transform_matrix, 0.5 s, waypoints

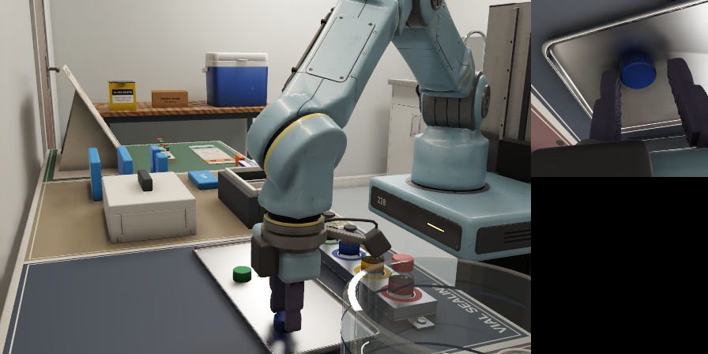R 572 388 24, 0 -1 -100, 0 -100 1, 34. Camera 778 872 308, -33 -91 -23, -94 34 1
matrix: 1.000 0.000 0.003 0.572 0.000 -1.000 -0.013 0.388 0.003 0.013 -1.000 0.024; gripper: 0.034

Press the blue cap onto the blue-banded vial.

matrix: 1.000 0.000 0.004 0.572 0.000 -1.000 -0.012 0.387 0.004 0.012 -1.000 0.022; gripper: 0.000
